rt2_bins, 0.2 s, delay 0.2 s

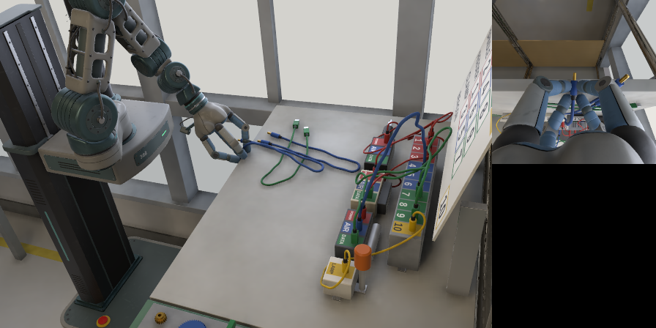R 419 77 870, 60 0 -80, 56 71 42, 18, tips 0 -19 158, 19 0 158, 0 18 157, -18 0 158. Base. Camera 938 -900 1634, -37 72 -59, 92 38 -12

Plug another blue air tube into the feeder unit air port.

0 128 128 128 127 127 128 231 128 128 128 128 128 128 128 128 128 128 128 128 128 128 128
